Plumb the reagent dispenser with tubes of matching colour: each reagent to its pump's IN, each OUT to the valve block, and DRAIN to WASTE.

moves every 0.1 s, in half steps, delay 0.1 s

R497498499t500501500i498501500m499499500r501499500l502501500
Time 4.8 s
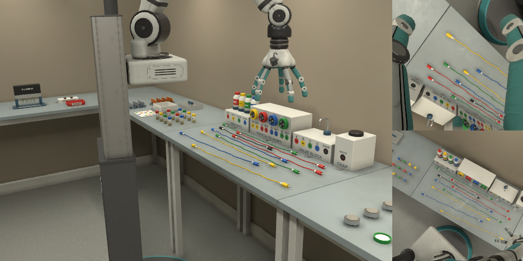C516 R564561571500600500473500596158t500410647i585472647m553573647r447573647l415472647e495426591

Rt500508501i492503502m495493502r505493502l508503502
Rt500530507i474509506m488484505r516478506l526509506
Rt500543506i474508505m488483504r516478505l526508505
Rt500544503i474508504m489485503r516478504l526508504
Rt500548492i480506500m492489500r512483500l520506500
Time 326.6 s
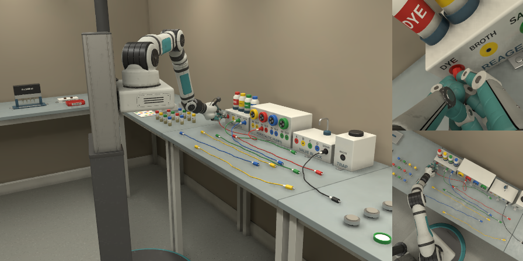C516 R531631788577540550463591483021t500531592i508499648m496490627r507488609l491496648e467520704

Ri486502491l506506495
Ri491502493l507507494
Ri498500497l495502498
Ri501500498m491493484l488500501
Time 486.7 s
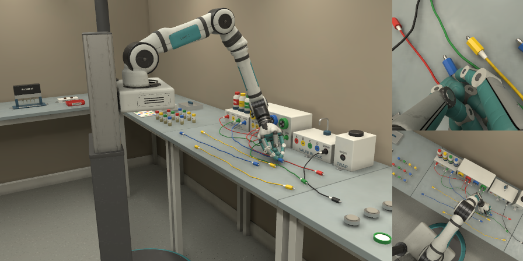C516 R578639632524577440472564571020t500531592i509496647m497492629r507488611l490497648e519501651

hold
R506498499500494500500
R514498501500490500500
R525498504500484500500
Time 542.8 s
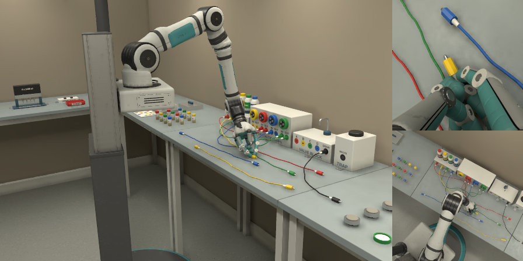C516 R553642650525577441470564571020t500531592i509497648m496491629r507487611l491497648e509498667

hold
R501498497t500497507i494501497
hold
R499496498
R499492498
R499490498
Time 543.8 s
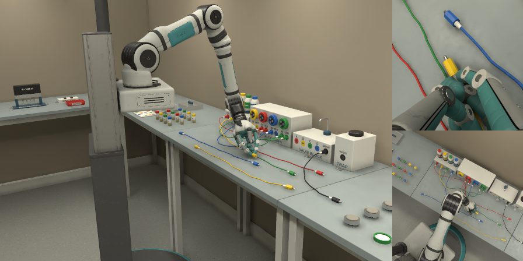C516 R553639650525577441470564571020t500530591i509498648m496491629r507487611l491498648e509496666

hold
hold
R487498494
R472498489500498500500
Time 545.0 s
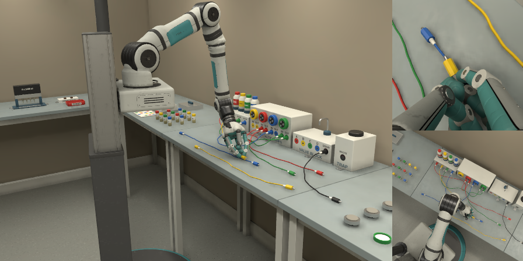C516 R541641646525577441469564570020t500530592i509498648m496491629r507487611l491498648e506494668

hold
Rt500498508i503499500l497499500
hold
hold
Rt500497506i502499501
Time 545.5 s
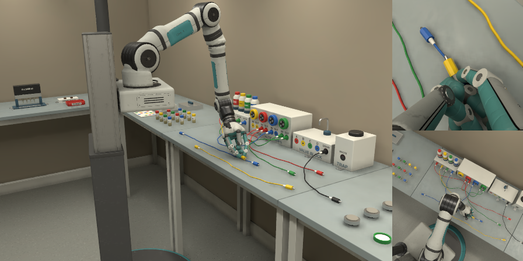C516 R541641646525577441469564570020t500530592i511497647m496491629r507487611l489497648e506494668

Rt500497505i501500500m495497495r503498494
Ri501499500l499499500
Ri502499500l498499500
Rt500498507
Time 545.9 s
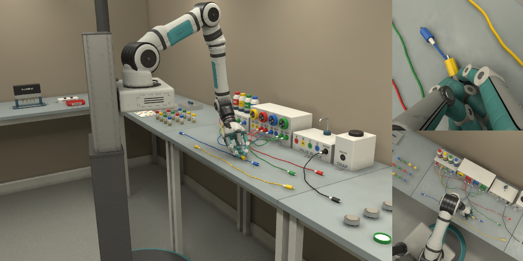C516 R541641646525577441469564570019t500529591i512497647m496491630r507487611l488497648e506494668

Ri502499500
Rt500498508
Rt500498508l500499499
Ri500500499
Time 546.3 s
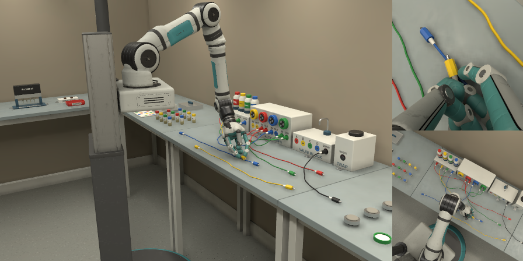C516 R541641646525577441469564570020t500530593i514496647m496491629r507487611l486496648e506494668

Rt500498507
Rt500497506
R499500498t500497505m495496494r504498493
R499504498
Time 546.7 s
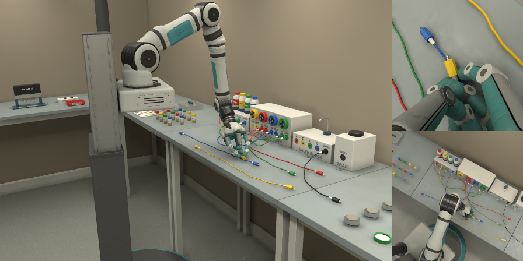C516 R541641646525577441469564570020t500530592i514496647m496491630r507487612l486495647e506494668

R499506498t500498506
Rt500498507
hold
Rt500498508
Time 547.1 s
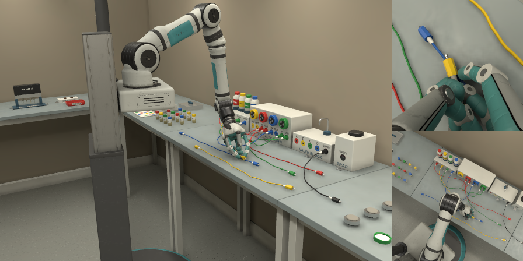C516 R541642646525577441469564570020t500530592i514496647m496491630r507487611l486495647e506495669

Rm495496494
Ri496501500l503501500
hold
Rt500498506l503501500
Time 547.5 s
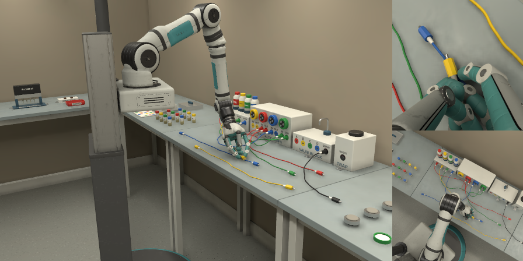C516 R541642646525577441469564570020t500530592i511496647m496491630r507487612l488496647e506495669

Rt500497506i496501500l503501500
Rl503501500
Ri496501500l503502500
hold
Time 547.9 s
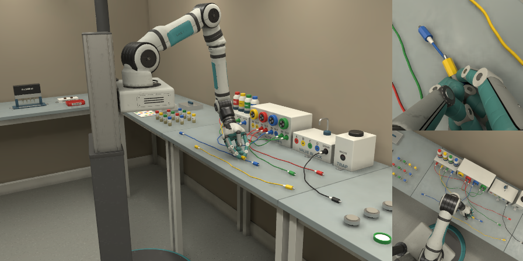C516 R541642646525577441470564570020t500530592i510497648m496491630r507487611l489497648e506495669

Rt500498507i495501498l504501499
Ri494501497l505501498
Rt500499508l507501497
Ri496500497l508501496
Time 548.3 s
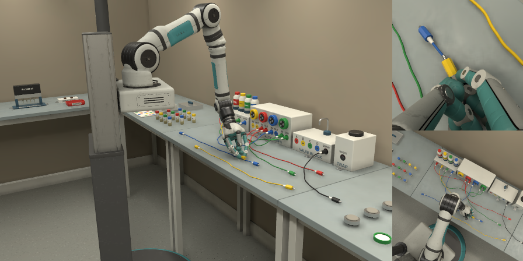C516 R541642646525577441470564570020t500530593i508497648m496491630r507487611l489497648e506495669

hold
hold
hold
hold
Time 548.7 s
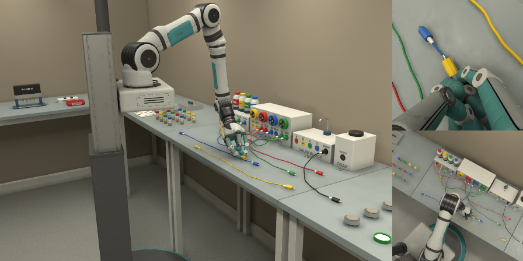C516 R541642646525577441469564570021t500531594i510497647m496491630r507487612l491497648e506495669

R499498498
R499496498
R499494498
R499494498
R499492498
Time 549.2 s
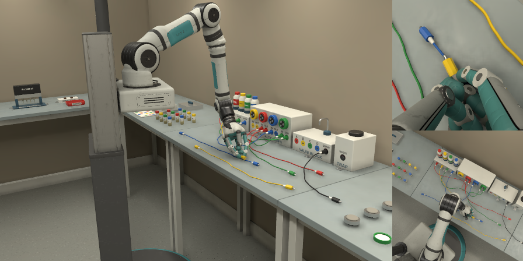C516 R541641646525577441469564570021t500531595i510497647m496491630r507487611l491497648e506494668

R498488497
R498480497
R499476498
R499482498
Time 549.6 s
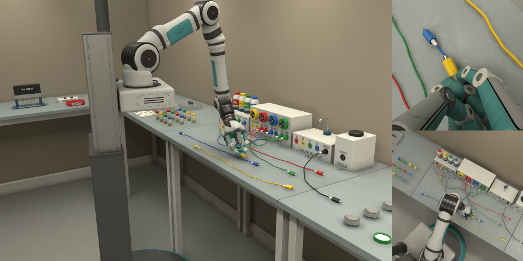C516 R541637646525577441470564570021t500531594i510497647m496491630r507487612l491497648e505491667

R499492498
hold
hold
hold
hold
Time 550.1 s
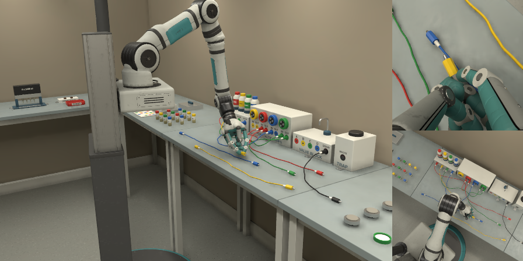C516 R541637646525577441469564570021t500531595i510497647m496491630r507487611l491497648e505490667

R499488505500494500500
R498478515499488498500
R493476535496478498500
R491482552496470498500
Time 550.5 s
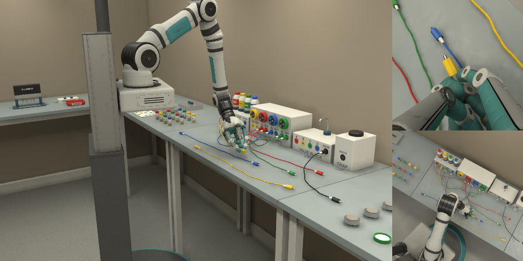C516 R541634650531576443464565567021t500531594i510497647m496491630r507487612l491497648e501488669

R491482563496464498500
R491482566496462498500
R491484566498462497500
R492484568498462497500
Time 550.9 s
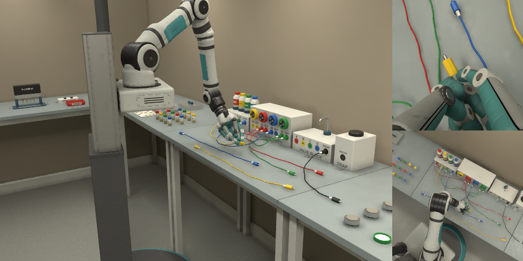C516 R540630665547573451449568553021t500531594i510497647m496491630r507487611l491497648e493486676

R492482568499462498500
R492482568499460498500
R491486566500460500500
R491490566500462500500
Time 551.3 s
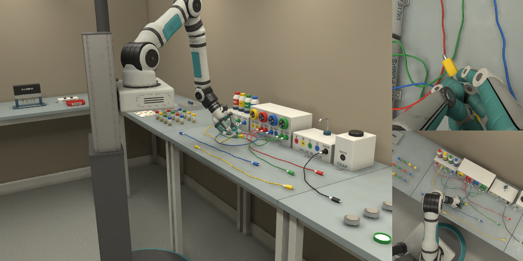C516 R538627682561573468435569533021t500531594i510497647m496491630r507487612l491497648e486483680

R492492568502462499500
R490494569503460501500
R489498567502460503500
R488500565502460503500
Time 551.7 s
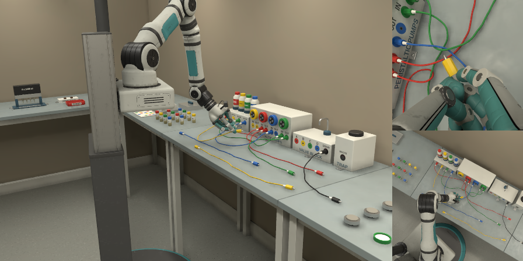C516 R537626696566573485429568516021t500531594i510497647m496491630r507487611l491497648e481482682

R489502567500462504500
R491502566501462506500
R498504567501462506500
R507504563501460506500
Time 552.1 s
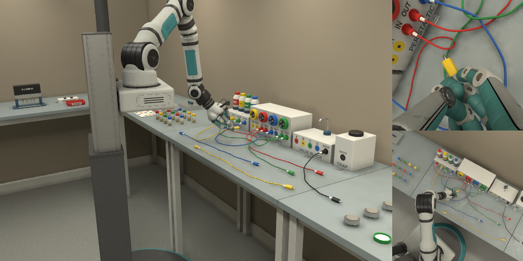C516 R536628713565576506424565492020t500531593i510497647m496491630r507487612l491497648e480482683

R521508559500462507500
R534510554500462507500
R545512548499462510500
R550510540498464508500
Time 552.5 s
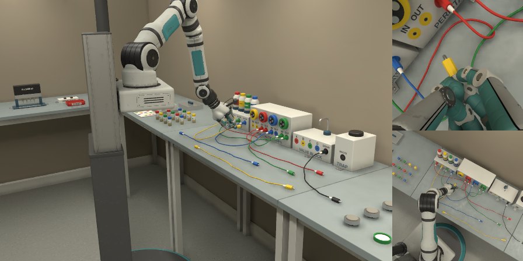C516 R543631725556580522425560470021t500531594i510497647m496491630r507487612l491497648e486485681

R552508532500468507500
R546504526499476505500
R538502517499486503500
R527500514
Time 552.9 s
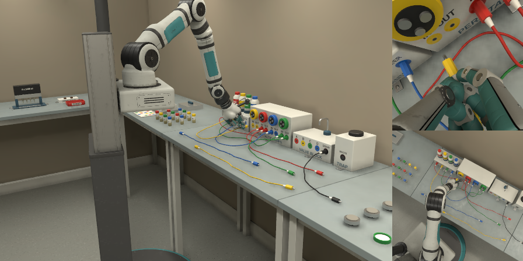C516 R552632731550582528429557459021t500531594i510497647m496491630r507487612l491497648e492489679

R516498507
hold
hold
hold
R503498501498502501500
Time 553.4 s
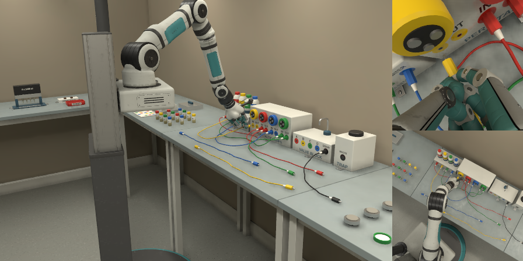C516 R554632732549582529429557459021t500531594i510497647m496491630r507487612l491497648e493489679

R507498503498504504500
R508496505
R508496505
R508498502
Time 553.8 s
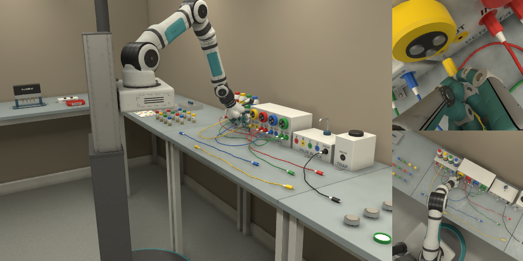C516 R556632733548583527427555459021t500531594i510497647m496491630r507487612l491497648e494490679

R507498500501500497500
R507498500506500487500
R508498502513500478500
R509498504518500471500
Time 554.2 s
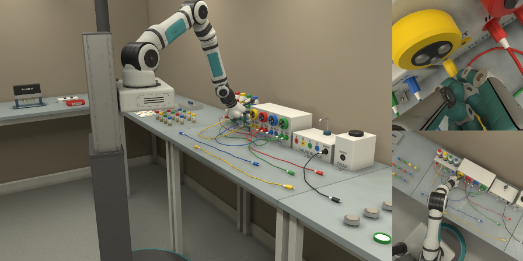C516 R557632733553580529431561461021t500531594i510499647m496491630r507487612l491499647e494492680

R511498507518500468500t500497505i497498499l502497499
R509496507513500478500t500497506i497496500l501495500
Ri498495501l500494501
Ri499494501
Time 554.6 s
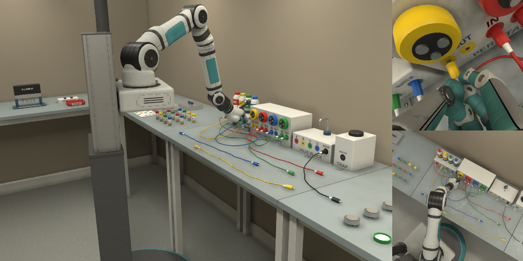C516 R558632734565567536442574467021t500530594i510502646m496491630r507487611l491502646e494495682

hold
R509496504502500496500m492492485r506496483
R510496506506500490500i500493501
R513494506511500484500m492492485
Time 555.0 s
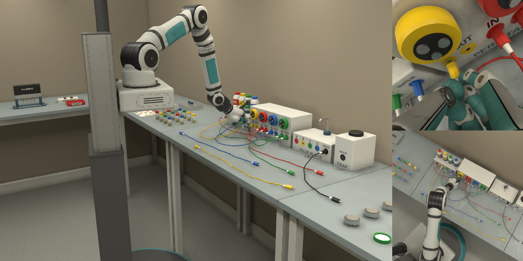C516 R558632734567565537444576468021t500531592i510503646m496490628r507487610l490503646e494496683

R516494507512500481500i501492502m492493485r505496483
R517494509511500479500m492493485l500493502
R517494509508500486500i502491503m492493485l499491502
R516494507505500492500
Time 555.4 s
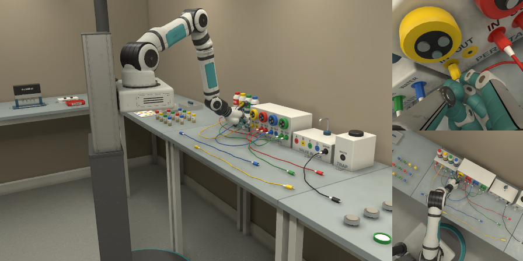C516 R559632734573555540452583472022t500531592i510505646m496490627r507487609l491505646e494501684

hold
R515494510
hold
R516494511505500492500
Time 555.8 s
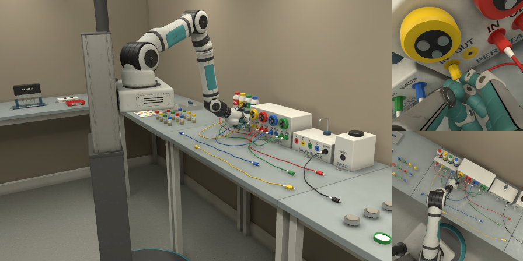C516 R559632734573554541453584473022t500531591i510505646m496490627r507487609l491505645e494501685

R520494514508500486500
R523492514507500489500
R522494513
hold
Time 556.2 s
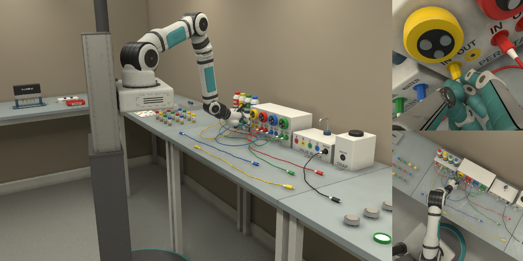C516 R560632735576550542457587475022t500531592i511505646m496489627r507487609l491505645e494503685

R521492511
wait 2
R512496505t500497507m494497494r504498493
R503500501502500499500i500494502l499494502
R499500498494500513500
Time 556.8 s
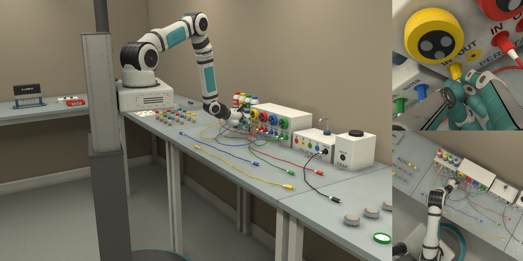C516 R559632735576550542457587475021t500531591i511503647m496490628r507487610l491503646e494503686

R495496496486500527500i500497501m495497494r503498494l500497501
R495496496487500522500i499498500l501499500
Rt500497508l502501499
hold
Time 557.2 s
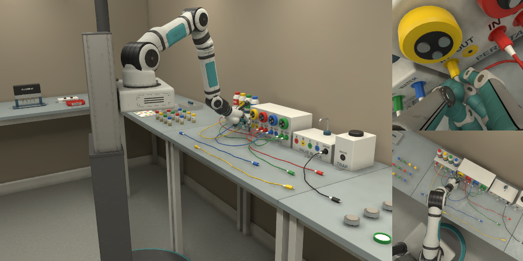C516 R559633735569562538446579469021t500530592i511500648m496490628r507487610l490500647e494498683

Rt500498508i499498500l501499500
Ri499497500r504498493l500498500
Rt500497507i500496501l500497501
Rt500497506i504500501l496500501
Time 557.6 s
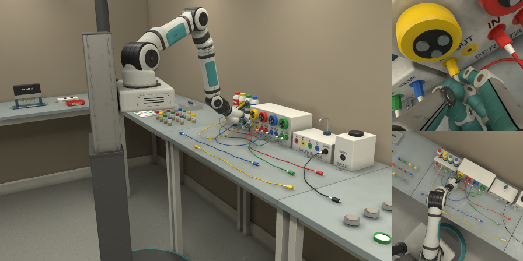C516 R558633734569562538446578469020t500531592i512498648m496491629r507487611l490499647e494498683

Rr504498493l496501500
Ri505502500l496501500
Rt500497507i503500500l497499500
Ri503497500l497496500
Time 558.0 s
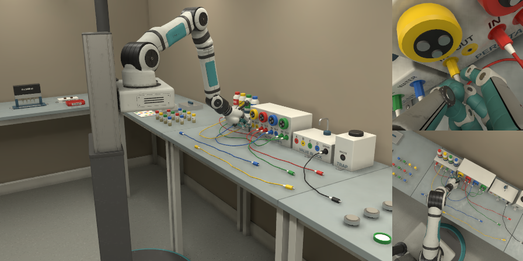C516 R558632735569562538446578469020t500530592i516500649m496491629r507487611l486500647e494498683

Rt500498508i501495500
Ri501496500l498496500
Rl500498500
Ri500499499
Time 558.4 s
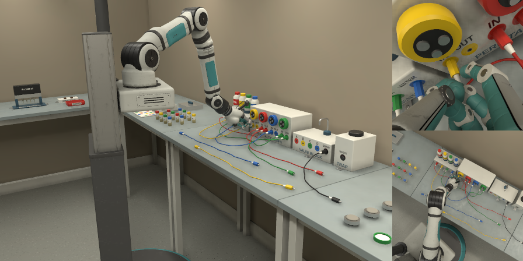C516 R558632735569562538446578469021t500531592i517496649m496491629r507487611l484496647e494498683

Rt500497506
Rt500497506i499499499
Ri499500499
hold
R491490493498500501500t500498509m491492484r505496483
R477478486494498501500
R462466479483492503500t500498508m491492484r505496483
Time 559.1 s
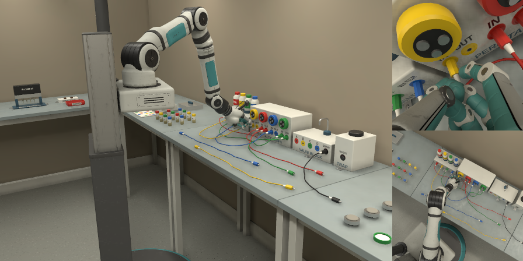C516 R557631734568563538446578468021t500531592i515495647m496490627r507487610l485495647e493495683

R452460475466486506500m491493484
R445462477456476508500m491493484
R435474485456468512500
R431486490460466515500
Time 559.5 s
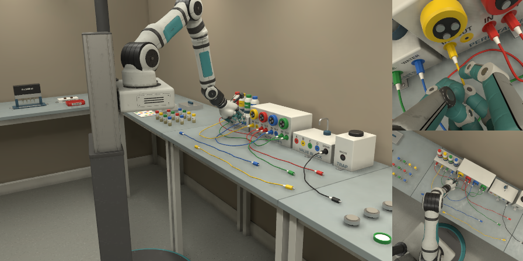C516 R546624729561574529449564443022t500531591i515495647m496490627r507487609l485495647e485482679

R432494496466464518500
R430498500472460519500
R426500500477454520500
R420502499482448525500m491493484
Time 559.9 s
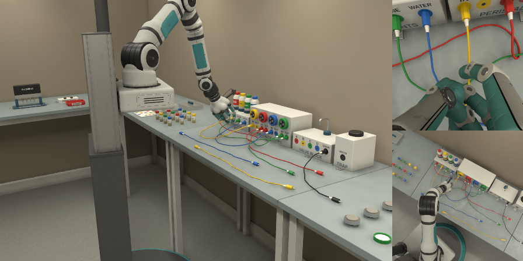C516 R531624729543587525462542418022t500531591i515495647m496490626r507487609l485495647e481476677

R415504497488446526500
R415504497492446526500
R424504497495450524500
R433504498500456523500m491493484
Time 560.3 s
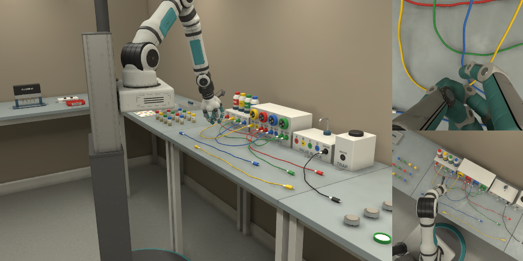C516 R511625730513595528494529405022t500531591i515495647m496490626r507487609l485495647e479473675

R436504498503458521500
R435506497510458520500
R433506498514458520500
R432508499518458519500
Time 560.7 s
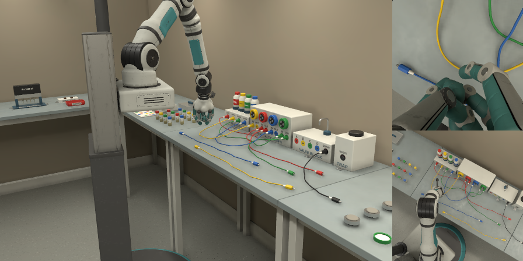C516 R498626730492594533515534407022t500531591i515495647m496490626r507487609l485495647e481474675

R430512500525458518500
R435518504530462515500
R450528509531468509500
R465534512531476505500
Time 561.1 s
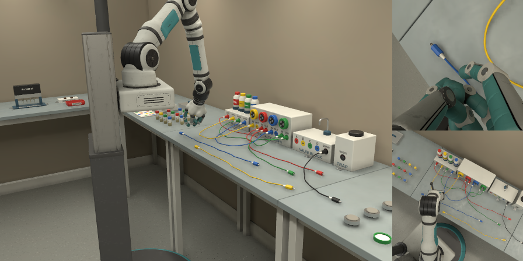C516 R484629732471585544535552422022t500531592i515495647m496489626r507487609l485495647e485481679

R479532512524484502500
R489522509517490501500
R495510503
hold
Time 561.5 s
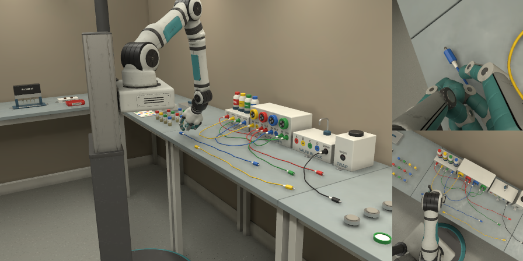C516 R480635735464577553542564436022t500531591i515495647m496490626r507487609l485495647e488488682

R499498498502500499500
hold
hold
R491504505500498500500t500497508m495498495r503499495
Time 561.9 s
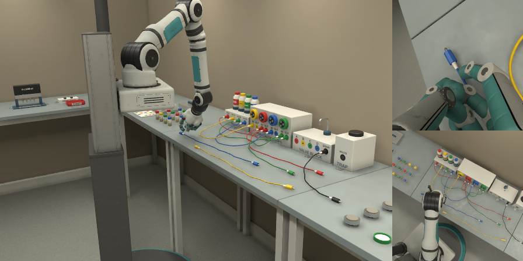C516 R480636735464576554542565436022t500531592i515495647m496489626r507487609l485495647e488488682

R487512513500496500500
R483520519500496500500
R484522521500496500500t500497506m495498495
R488520514t500497505
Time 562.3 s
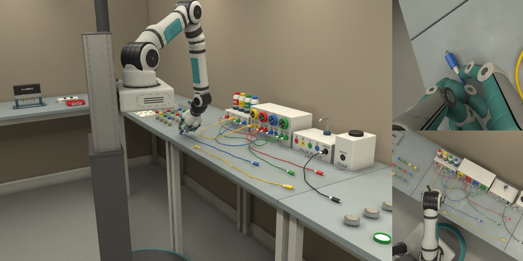C516 R477640739463576553544564437021t500531591i515495647m496491628r507488610l485495647e487493686

R494516506
R497508499
Rt500497508
R499498498
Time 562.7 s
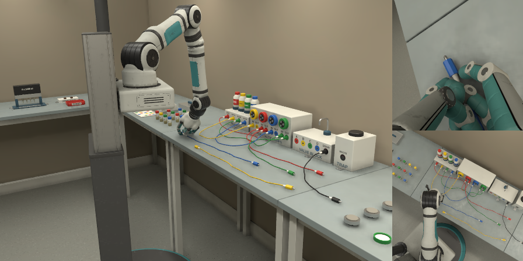C516 R476642740463576553544564438020t500530591i515495647m496491628r507487610l485495647e487495687

Rt500497509
Rt500498509i497501500r503498494l503501500
hold
hold
Rt500497506i497501500m495497495r503498495l503501500
